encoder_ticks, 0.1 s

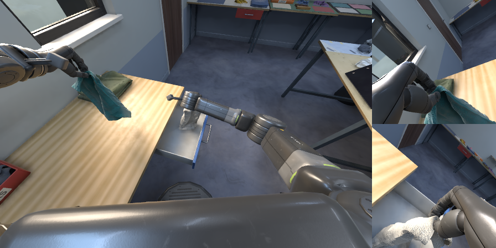R joints 56 17 -73 82 11 -80 80, 579 -65 867, 16 -4 -99, 95 -27 16, 0, tips 5 41 122, 18 52 125, 4 59 127, -13 52 122, -28 50 109. L joints 86 80 -68 127 55 -64 53, 469 325 1167, 38 0 -93, -93 0 -38, 0, tips 17 -46 122, 16 -60 126, 4 -57 125, -13 -50 122, -28 -53 109. Torso joints 348. Base. Head -3 55. Camera 68 -2 1428, 56 -3 -83, -6 -100 0
2682,2237,1219,2980,2174,1140,2957,0,5,41,122,18,52,125,4,59,127,-13,52,122,-28,50,109,3031,2961,1271,3494,2678,1316,2648,0,17,-46,122,16,-60,126,4,-57,125,-13,-50,122,-28,-53,109,348,0,0,2048,2011,2679

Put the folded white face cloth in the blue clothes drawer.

2691,2231,1205,2936,2176,1174,2966,0,19,72,107,20,35,116,5,45,120,-12,45,119,-28,50,109,3031,2961,1271,3494,2678,1316,2648,0,20,-71,108,19,-37,117,5,-47,120,-13,-50,122,-28,-53,109,348,0,0,2048,2011,2679
